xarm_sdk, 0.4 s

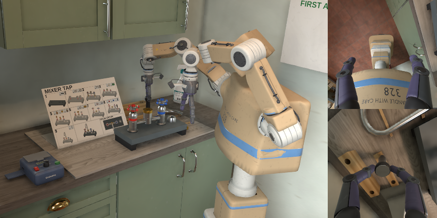R 315 -686 149, -5 -6 -100, 4 100 -6, 31, tips 0 -24 146, 0 24 147. L 283 -33 307, 0 0 -100, 0 -100 0, 126, tips 0 75 146, 0 -74 147. Base. Camera 726 1333 864, -23 -91 -35, -97 22 6
right.set_servo_cartesian([315.5, -685.7, 148.8, -176.3, -2.7, 177.3])
right.set_gripper_position(211)
right.move_thumb(0.0, -23.6, 145.8)
right.move_index(0.0, 24.3, 146.6)
left.set_servo_cartesian([283.3, -33.3, 306.5, -179.8, 0.2, 0.0])
left.set_gripper_position(850)
left.move_thumb(0.0, 74.6, 146.0)
left.move_index(0.0, -74.1, 146.5)
base.move(0.0, 0.0, 0.0)

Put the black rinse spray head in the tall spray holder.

right.set_servo_cartesian([263.0, -616.5, 169.4, -165.6, -10.7, 175.7])
right.set_gripper_position(110)
right.move_thumb(0.0, -8.6, 140.6)
right.move_index(0.0, 0.5, 138.4)
left.set_servo_cartesian([282.6, -32.8, 306.7, -179.9, 0.1, 0.0])
base.move(-0.2, -0.2, 0.0)
